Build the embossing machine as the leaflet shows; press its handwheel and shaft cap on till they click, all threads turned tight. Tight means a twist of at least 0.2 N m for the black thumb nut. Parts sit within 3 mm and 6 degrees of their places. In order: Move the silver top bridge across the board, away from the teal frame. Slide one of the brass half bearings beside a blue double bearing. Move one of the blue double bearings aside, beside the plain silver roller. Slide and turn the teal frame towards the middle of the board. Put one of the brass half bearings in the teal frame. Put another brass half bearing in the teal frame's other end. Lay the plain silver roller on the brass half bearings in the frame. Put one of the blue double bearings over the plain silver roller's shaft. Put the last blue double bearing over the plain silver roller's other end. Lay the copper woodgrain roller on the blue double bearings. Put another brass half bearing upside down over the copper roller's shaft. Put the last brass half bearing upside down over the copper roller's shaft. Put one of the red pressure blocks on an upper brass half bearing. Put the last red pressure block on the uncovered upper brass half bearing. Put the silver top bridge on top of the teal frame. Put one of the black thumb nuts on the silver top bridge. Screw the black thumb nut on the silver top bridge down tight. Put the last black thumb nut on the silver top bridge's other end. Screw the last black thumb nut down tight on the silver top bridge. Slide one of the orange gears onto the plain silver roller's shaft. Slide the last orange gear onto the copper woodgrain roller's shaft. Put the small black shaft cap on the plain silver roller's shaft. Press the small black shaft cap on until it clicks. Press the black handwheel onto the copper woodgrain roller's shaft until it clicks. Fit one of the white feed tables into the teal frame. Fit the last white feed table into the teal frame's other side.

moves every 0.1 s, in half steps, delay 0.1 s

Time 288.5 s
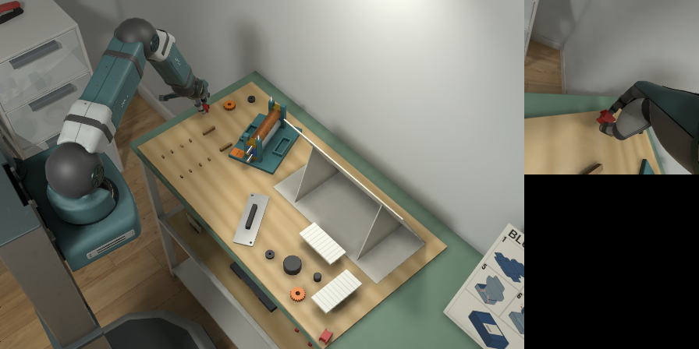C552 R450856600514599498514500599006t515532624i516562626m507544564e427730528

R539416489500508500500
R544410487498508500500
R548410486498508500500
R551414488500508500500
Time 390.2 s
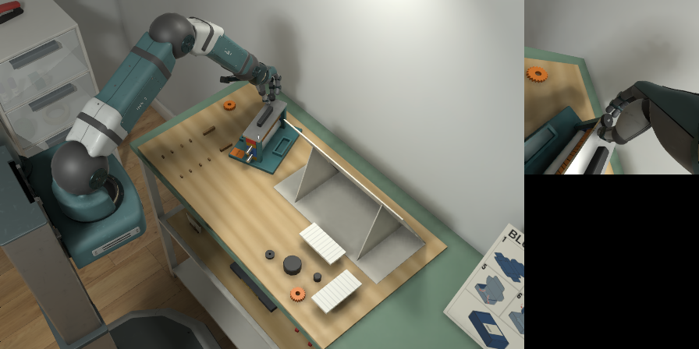C552 R503834587520598493535500594031t515524624i521570626m504570625e451717514

R500502500500500500500
Rt500506500i500494500m500495500
hold
Rt500507500i500493500m500495500
Rt500506500i500493500m500495500
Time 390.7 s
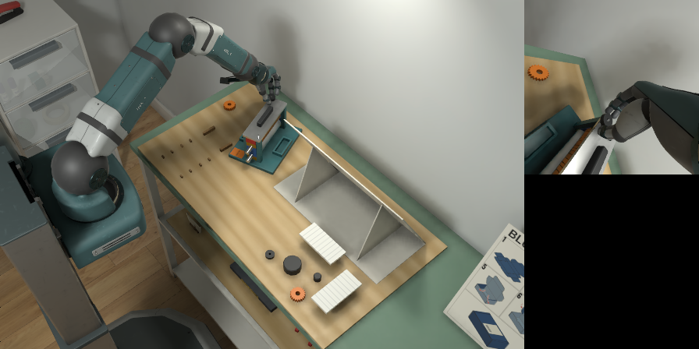C552 R503834587521598493535500594024t515527625i521566626m504567625e450717514

Rt500501499i500498499m500495500
R500504500i500499499m500495500
Rt501510498i500492498m500498499
Rt502523493i499484495m501495497
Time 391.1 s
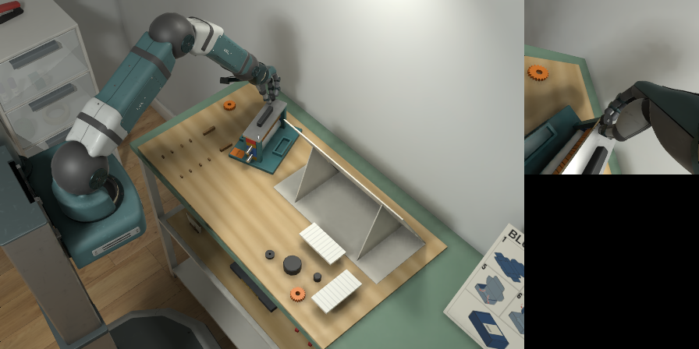C552 R503834587521598493535500594021t515527625i521564626m504562626e450717514

Rt504534487i499477491m501491495
Rt504536485i499475490m501489495
hold
hold
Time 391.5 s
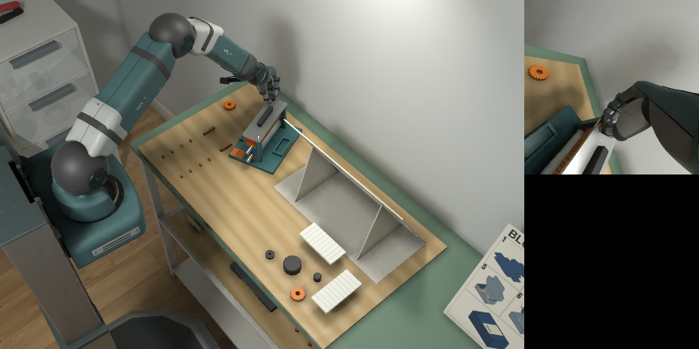C552 R503834587520598493535500594016t515531624i525560626m504562625e451717514

Rt504534485i490484492m500488494
Rt505533485i490486493m501486493
hold
R508500501500502502500
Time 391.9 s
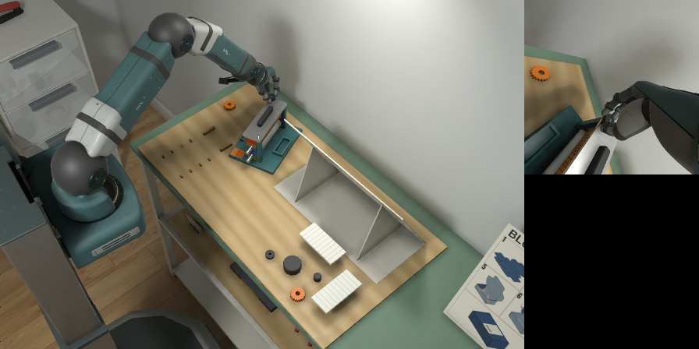C552 R502834587520598493535500594012t513533624i524556624m503564626e450717515

R512500498503510508500t510532485m501484493
R516498497506522513500
R518498497509528517500
R517498495511528516500
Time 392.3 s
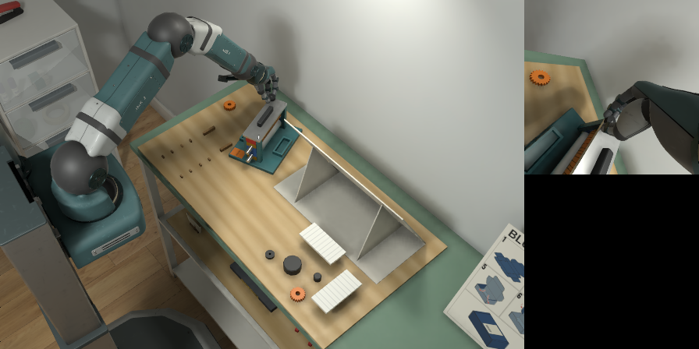C552 R501834587515599493541501591012t512533624i521556624m504565626e450717515

R517498495511528516500i499486494m500483493
R517498495511528516500
R517498493513528516500
R513498494512528514500
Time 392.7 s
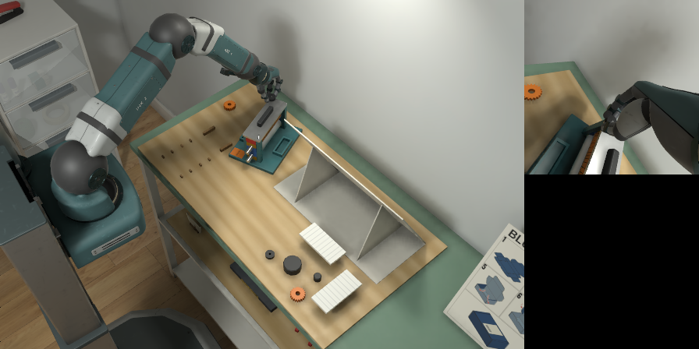C552 R502834588502600498557500582011t514533624i521555624m503565625e451717514

R513498494512528514500
R513498492515530516500
R513498492514530514500
R512498490514528514500
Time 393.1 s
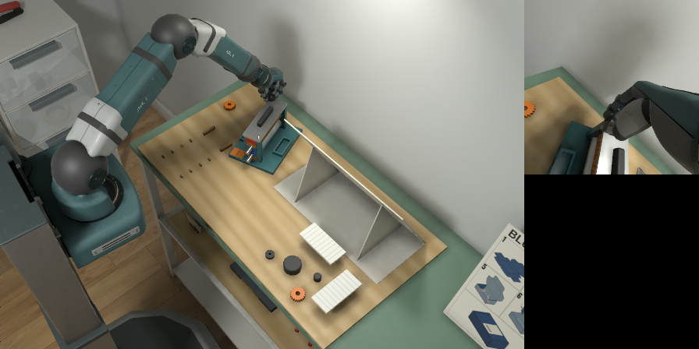C552 R502834588493599507571500570011t514534624i521555624m502565625e452717514

R512498490516528513500
R511498490516528513500t508531486m502482492
R509498490512520508500
Rt500524489i499487494m502481492
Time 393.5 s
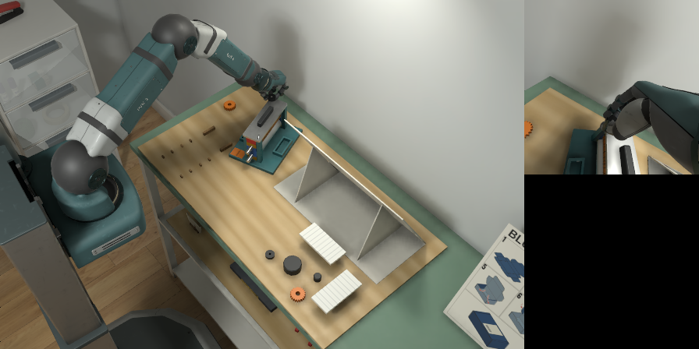C552 R502834588487597520583499556004t520539622i521553624m503564625e452717513

R506498489500504502500
Rt497524488i500489494m502487496
Ri500489494m502487495
Rt493519490m502487495
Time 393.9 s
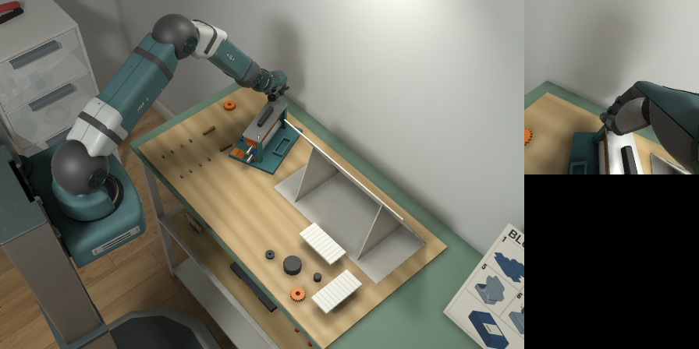C552 R503834588486596523584499554000t526546620i521548622m503563625e453716513

Rt493518491i496488494
Rt492508497i494494497m500494497
R497502494t489490503i494506500m499503500
Rt490478504i496516501m499509500
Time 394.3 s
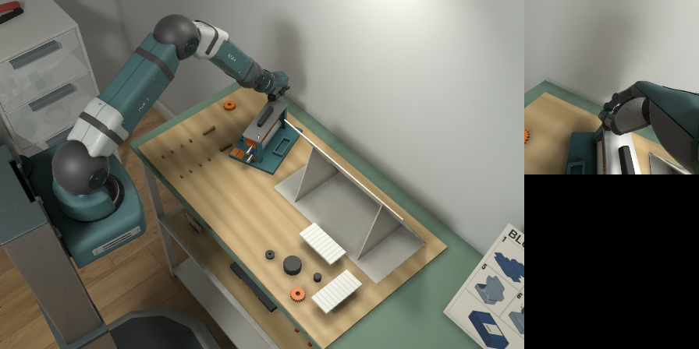C552 R504834588486596523585500553000t528546620i526553624m505561625e453716513

R499502492t488475505i500516501m500509500
R500504490t487473504i499513501
Rt490483501i499504500m500502500
Rt499497500
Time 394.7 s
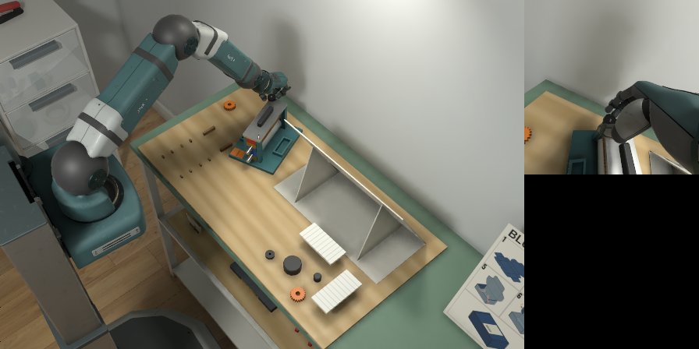C552 R503834587486596523585500553031t515524624i522570625m504571625e453716513

Rt502504500
hold
hold
R502500502493490495500
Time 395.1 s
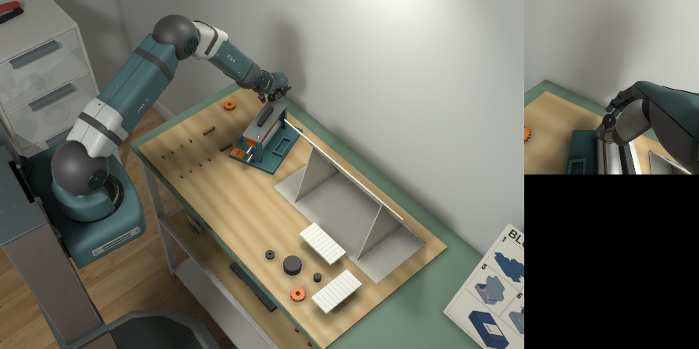C552 R503834587486596523585500553034t514522624i521571625m504571625e453716512

R500500502486480490500t501501500
R500500502484474488500
R498500502486474486500
R498500502486474486500
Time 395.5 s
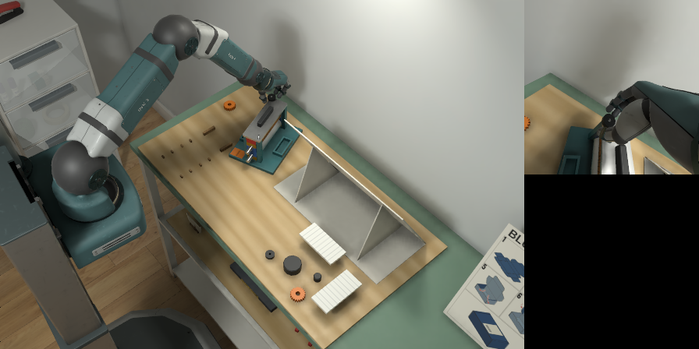C552 R503834587489598513578500562033t515523624i521570625m504571625e453717513

R498500500486474488500
R498500500488474486500
R498500500489474486500t497500500
R500500500489474486500t495500500
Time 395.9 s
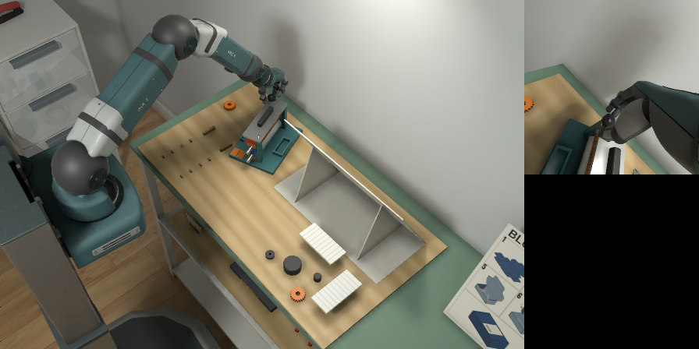C552 R503834587497600502565500576032t519523624i521570625m504571625e452717514

R500500500489474486500t493499500
R500500500491474483500
R502500498491474483500t489499500
R502500498491474483500t488499500
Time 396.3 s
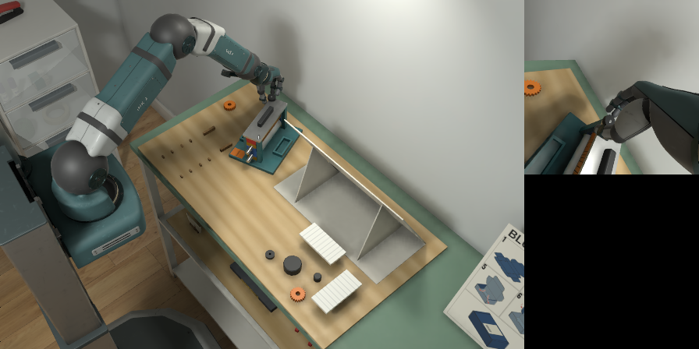C552 R503834587508600495550500587032t522524624i521570625m504571625e451717514

R504502497493476483500t489504500i500496500m500496500
R506502497496484488500t490503500
Rt490504500i500496500m500496500
R508502499500498498500t489504500i500496500m500496500
